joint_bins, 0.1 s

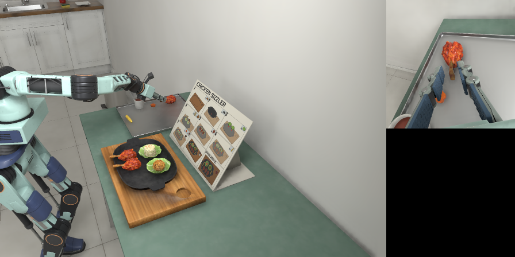R joints 23 85 71 102 -135 31 -119, 622 368 55, 51 59 -63, 75 -66 -1, 30. Torso joints 404. Base. Camera 697 -1159 807, 6 85 -53, 100 -7 -1

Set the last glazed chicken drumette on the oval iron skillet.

128 128 128 128 127 128 128 55 128 128 128 128
